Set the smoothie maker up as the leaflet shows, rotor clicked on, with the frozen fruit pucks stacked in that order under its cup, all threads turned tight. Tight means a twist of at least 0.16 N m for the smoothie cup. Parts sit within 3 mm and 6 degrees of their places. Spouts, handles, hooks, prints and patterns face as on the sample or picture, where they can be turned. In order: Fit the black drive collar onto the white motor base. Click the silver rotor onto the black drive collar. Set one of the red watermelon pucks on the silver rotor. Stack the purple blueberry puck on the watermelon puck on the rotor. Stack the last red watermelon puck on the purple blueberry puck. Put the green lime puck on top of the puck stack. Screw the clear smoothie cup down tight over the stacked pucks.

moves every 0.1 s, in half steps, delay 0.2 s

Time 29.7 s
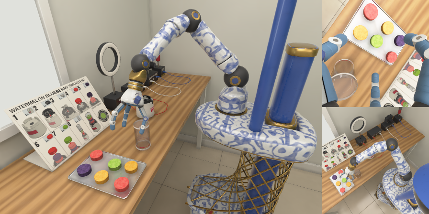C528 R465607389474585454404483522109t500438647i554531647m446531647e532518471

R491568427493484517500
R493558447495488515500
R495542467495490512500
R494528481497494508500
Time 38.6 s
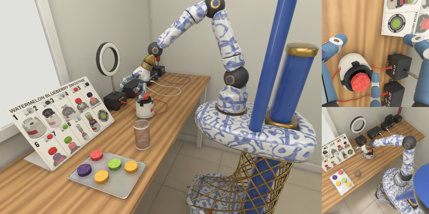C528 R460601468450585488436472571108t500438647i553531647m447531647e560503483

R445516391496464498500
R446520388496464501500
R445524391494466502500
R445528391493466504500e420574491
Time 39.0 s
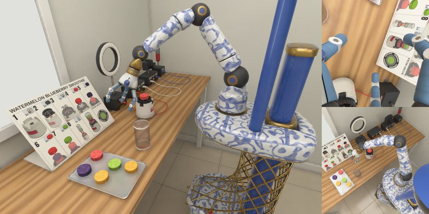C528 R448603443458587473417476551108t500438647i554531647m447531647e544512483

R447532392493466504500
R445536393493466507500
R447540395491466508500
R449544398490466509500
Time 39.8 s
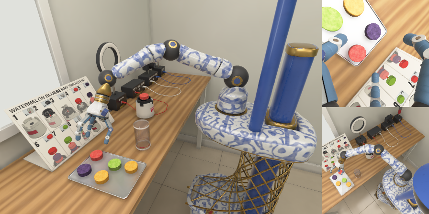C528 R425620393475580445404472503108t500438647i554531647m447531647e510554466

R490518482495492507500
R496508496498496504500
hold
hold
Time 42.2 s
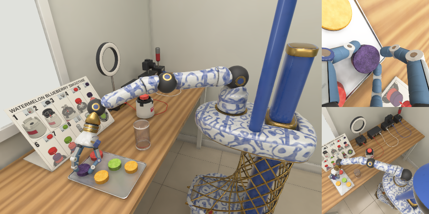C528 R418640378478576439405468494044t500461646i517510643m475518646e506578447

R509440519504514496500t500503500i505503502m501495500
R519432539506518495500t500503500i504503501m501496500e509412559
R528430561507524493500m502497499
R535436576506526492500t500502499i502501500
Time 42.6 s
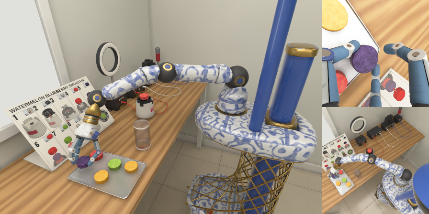C528 R420628382474578444405470503051t500460647i523514646m471517647e507563456

R539446583506528492500i502501500
R540454587506528495500i501500500
R541458592506526495500t500506499i497498499m506495498
R543462593506526495500t500510498i492495497m511492496
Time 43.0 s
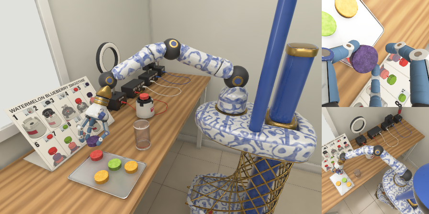C528 R427617398467582453406473519053t500460646i526515646m471517647e513545467

R543466593504528496500t500513498i488493496m514490495
R543468593504528496500t500511498i493496498m511490496e562434531
R541470592504526496500t500507498i499500500m505490497e561442526
R543474593504526499500t500505499i505503502m501490498e563444519
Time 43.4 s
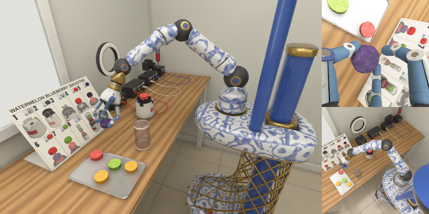C528 R436609419460584463411474538043t500462646i517510643m475519646e526526476

R543476593503526500500t500504499i507504502m500492499
R544476595503528500500t500503499i506503502m500494499
R543478593503528500500t500503500i505503502m501495500
R543480593501526501500m501496499
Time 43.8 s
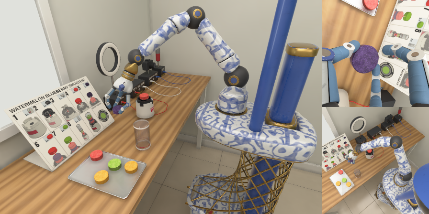C528 R445603440454585474420473554048t500461646i521512644m473517646e541514481

R543482593500526503500i501501500m503496499
R543484596501528504500i501500500m503496499
R544488595501530504500t500503499i501500500m502497499
R544490595500530506500i502501500
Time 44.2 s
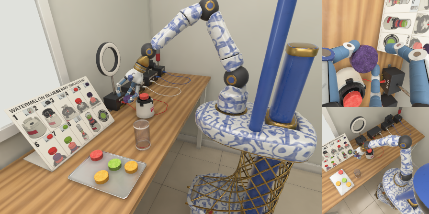C528 R456599464446583486436471571052t500460647i524514646m471517647e558503482

R544492595500530508500t500502499
R543498590500530508500t500503499i499500500m504496499
R539504583500530508500t500507499i495497499m508494498
R530512564498528510500t500511498i491495497m512492496
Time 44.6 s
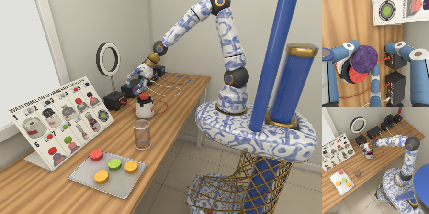C528 R465597485440580499456468584053t500460646i526515646m471517647e569499481

R520520544498524510500t500512497i490494496m513490495
R510524520498514504500t500508499i496498499m508490497
R504522504t500505499i502501501m503490498
R501514501t500504499i506503502m500491499
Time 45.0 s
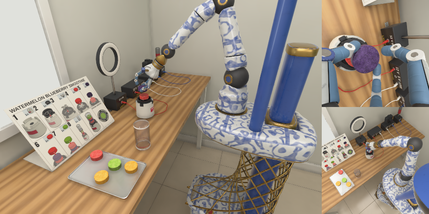C528 R470601495436576507472468590043t500462646i517510643m475519646e571499480

Rt500503499i506504502m500494499
Ri505503501m500496499
Rt500503499i504502501
Ri503502501m501497500
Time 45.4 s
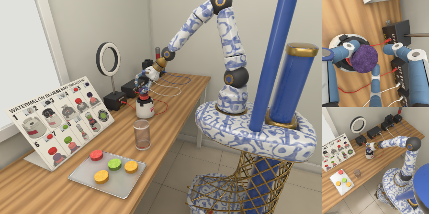C528 R470603495436576508472468591050t500460647i523513645m472517647e569499481

R501502501500502497500t500505499i499499500m505495498
R500506503499502496500t500509499i494497498m510492497
R499510501499500496500t500510498i492495497m512491496
R500514503t500509498i494497498m510491496
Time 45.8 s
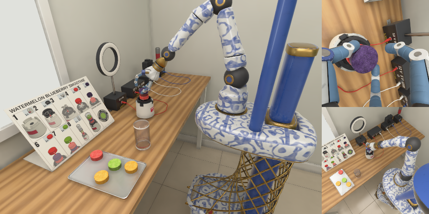C528 R470604495437577508473468591051t500461646i524514645m471517647e568499480

R500514500t500506499i500500501m505491498
R501514499t500505499i504502502m502492499
Rt500504499i505503502m501493499
Rt500503499i505503501m501495499
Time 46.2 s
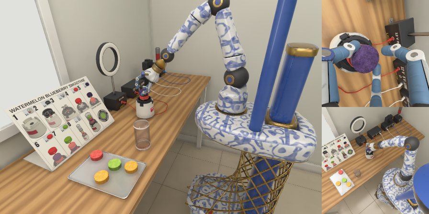C528 R470607496438578508472469591046t500461647i519511644m474518647e566501481

hold
Rt500502500i503502501m502496499
Rm501497500
R500500500500498500500t500501500i499500500m501499500
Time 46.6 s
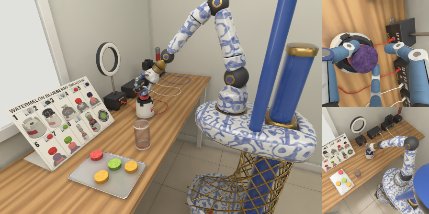C528 R470607496438578508472469591051t500460646i524514645m472517647e566501481

R500500500500496500500t500500499m500501500
Rt500499500i500500499m499501500
R499498501500498500500t500498500i501500500m498501500
R500496500t500497500i503501500m498501500
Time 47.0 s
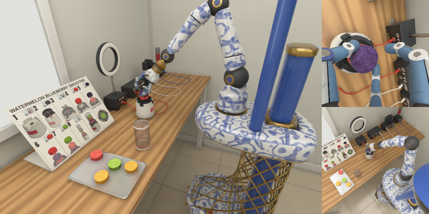C528 R470607496438578507471469590053t500459646i524514646m471518647e566501482

R500494500t500494500i507504500m494503499
R504484499t500489500i516509501m488506499
R507472496500498500500t500486500i519511501m485508499
R502460482500490497500t500483500i520512501m483509500
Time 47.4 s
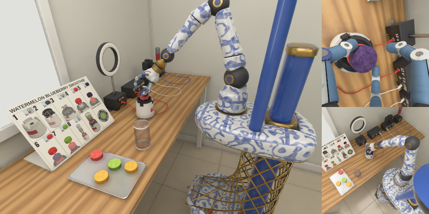C528 R470605496438578506470469590067t500453647i531518646m465521647e568500482

R492450464499482496500t500486500i516509500m486507500
R477452435500476494500t500493500e516498499
R464458411500472494500t500499500
R454470397499470496500t500502500
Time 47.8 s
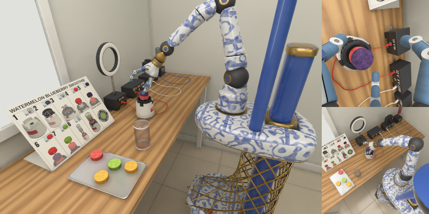C528 R469597490439579501461470587106t500436647i551529647m449530647e573499482

R450484392499470499500i501501500
R448500391499472499500
R447512389499472499500
R448524391497472500500
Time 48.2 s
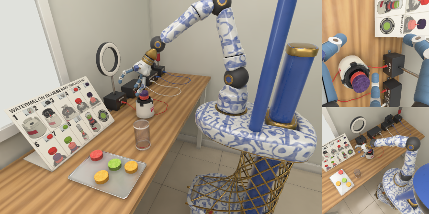C528 R458592463444581487440471575109t500437647i554531647m446531647e565501481

R449532395497472503500
R449540395498474504500
R451548399498474504500
R452556404498474504500
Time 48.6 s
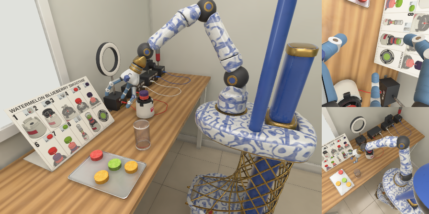C528 R449597442447581476427472563109t500437647i554531647m446531647e552506480

R452562407497476505500
R454568412497476505500e421570487
R458570420497478505500e427576490
R465564437497482505500e440570489
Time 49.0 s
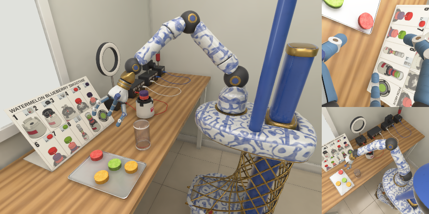C528 R437612418452580464416470546109t500437647i554531647m446531647e530522475

R473554455497484505500e455558492
R483538472497488505500e470544500
R488524487498494504500
R495510497499498501500
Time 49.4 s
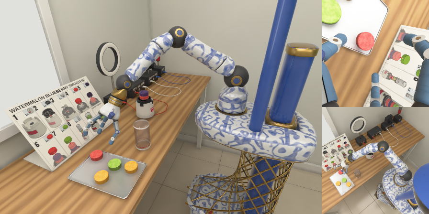C528 R431624406454578457412469536109t500437647i554531647m446531647e519535473

hold
hold
R500500500
R499502499t500503500i498499500m502499500
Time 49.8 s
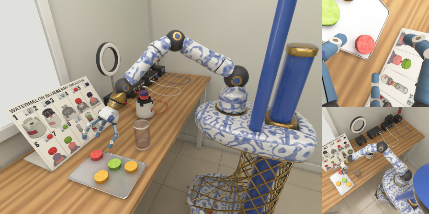C528 R430625406454577456412468536109t500437647i554531647m446531647e518537474

R492508494t500509500i493496500m507496500
R484516488t500512500i490494500m510494500
R476532479i490494500m510494500
R470542473t500506500i490494500m510494500
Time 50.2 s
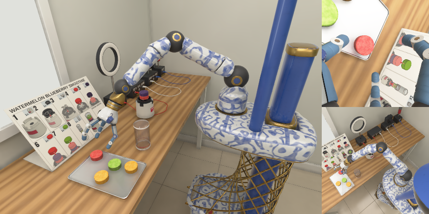C528 R429627405454577456412468536099t500443647i550529647m450529647e517538473

R477548477t500504500i490494500m510494500
R487544488t500504500i490494500m510494500
R496532496t500508500i495497500m504498500
R499524499t500512500i495497500m505498500
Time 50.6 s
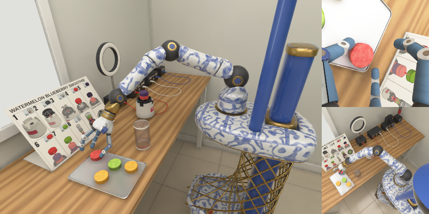C528 R423637400454577456412469536072t500452647i536521647m464521647e511549467

R500512500t500501500
Rt500504499i491495498m510494498
Rt500504500i498499500m502499500
Rt500506499i497498499m503498499
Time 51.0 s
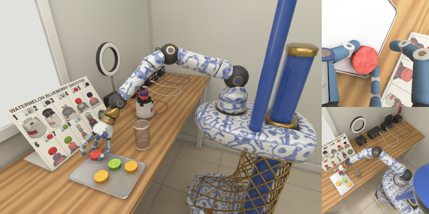C528 R423640400454577456412468536059t500459647i530518646m469518646e511551467

R500500500t500509498i494496498m507495498
Rt500511497i488493496m513491495
R500496500m513490495
R500486500t500511498m511489496
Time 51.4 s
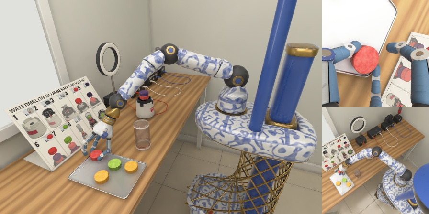C528 R423641400454577456412468536051t500463646i525514645m471519646e511551467

R501472501t500508499i500500501m505490498
R505452509500504500500t500506499i504503502m502491499
R509434519501510499500t500505499i506504502m500492499
R520424538502516496500t500504499i506504502m500493500
